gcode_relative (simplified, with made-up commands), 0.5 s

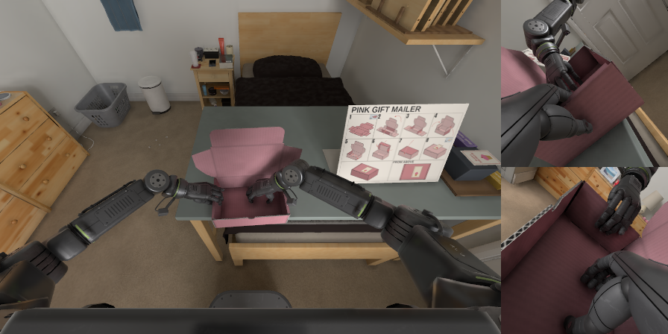R 453 -36 814, 1 1 -100, 10 100 1, 47, tips 13 12 103, 18 72 105, 3 71 105, -10 74 102, -23 75 92. L 430 139 833, 4 -28 -96, -9 96 -28, 11, tips 13 -46 103, 18 -69 105, 4 -70 105, -10 -70 102, -23 -89 85. Base. Head 0 52. Camera 124 0 1437, 62 0 -79, 0 -100 0

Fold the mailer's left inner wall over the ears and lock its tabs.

T1 G91 G1 X0.0 Y0.3 Z0.0 A0.0 B0.0 C0.0 S53.0
T2 G91 G1 X-0.2 Y0.2 Z1.1 A7.5 B0.9 C-0.1 S0.2
T2 M100 (thumb) -0.1 -1.5 -1.8
